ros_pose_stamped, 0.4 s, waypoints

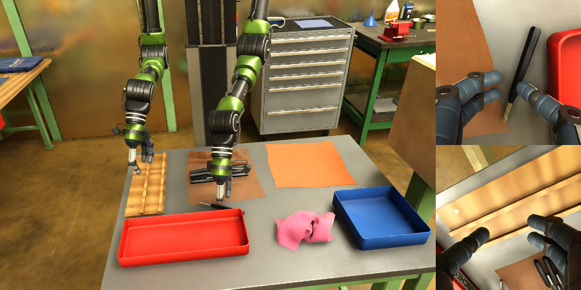R 558 -213 953, 0 1 -100, -97 23 0, 44, tips 0 -31 146, 12 30 147, -12 30 147. L 651 48 889, -2 1 -100, 99 -15 -2, 18, tips 0 18 146, 12 -17 147, -12 -17 147. Base. Camera 1395 76 1560, -84 -4 -54, -3 100 -4
right_pose: {position: {x: 0.5578, y: -0.2134, z: 0.9527}, orientation: {x: -0.622, y: 0.783, z: 0.002, w: 0.002}}
right_gripper: {position: 0.0437}
right_thumb: {thumb_x: 0.0000, thumb_y: -0.0309, thumb_z: 0.1457}
right_index: {index_x: 0.0115, index_y: 0.0301, index_z: 0.1465}
right_middle: {middle_x: -0.0115, middle_y: 0.0297, middle_z: 0.1469}
left_pose: {position: {x: 0.6512, y: 0.0482, z: 0.8894}, orientation: {x: -0.759, y: -0.651, z: 0.004, w: 0.011}}
left_gripper: {position: 0.0176}
left_thumb: {thumb_x: 0.0000, thumb_y: 0.0179, thumb_z: 0.1456}
left_index: {index_x: 0.0115, index_y: -0.0167, index_z: 0.1466}
left_middle: {middle_x: -0.0115, middle_y: -0.0168, middle_z: 0.1467}
base: {forward: 0.0000, left: 0.0000, turn_left: 0.000}

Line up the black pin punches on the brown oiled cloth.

right_pose: {position: {x: 0.5576, y: -0.2135, z: 0.9528}, orientation: {x: -0.622, y: 0.783, z: 0.002, w: 0.002}}
right_gripper: {position: 0.0438}
right_thumb: {thumb_x: 0.0000, thumb_y: -0.0307, thumb_z: 0.1457}
right_index: {index_x: 0.0115, index_y: 0.0302, index_z: 0.1465}
right_middle: {middle_x: -0.0115, middle_y: 0.0294, middle_z: 0.1470}
left_pose: {position: {x: 0.6547, y: 0.0503, z: 0.8810}, orientation: {x: -0.766, y: -0.642, z: 0.002, w: 0.010}}
left_gripper: {position: 0.0177}
left_thumb: {thumb_x: 0.0000, thumb_y: 0.0178, thumb_z: 0.1455}
left_index: {index_x: 0.0115, index_y: -0.0166, index_z: 0.1465}
left_middle: {middle_x: -0.0115, middle_y: -0.0169, middle_z: 0.1466}
base: {forward: -0.0001, left: 0.0002, turn_left: 0.000}
